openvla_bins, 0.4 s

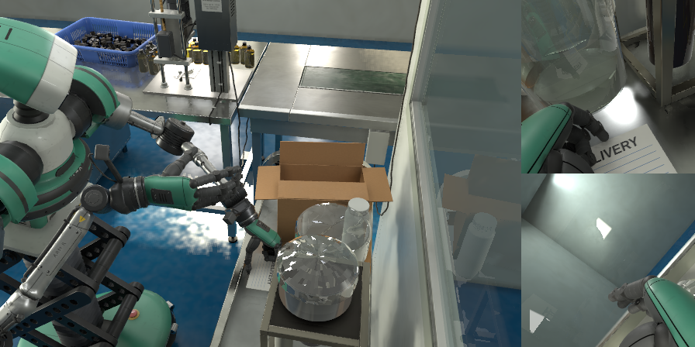R -90 -22 908, 66 -50 56, 75 37 -54, 96, tips 15 -12 123, 21 106 124, 4 106 125, -13 107 122, -28 104 102. L 10 261 1295, -7 96 28, -98 -12 16, 46, tips 16 -4 124, 15 -88 125, 6 -44 74, -10 -40 66, -21 -39 60. Camera 1736, -1 -80 -61

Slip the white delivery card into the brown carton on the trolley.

128 128 128 128 128 128 255 128 128 128 128 128 128 128 128 128 128 128 128 128 128 128 128 128 128 127 130 126 78 128 123 128 128 134 128 128 128 128 128 128 128 128 128 128
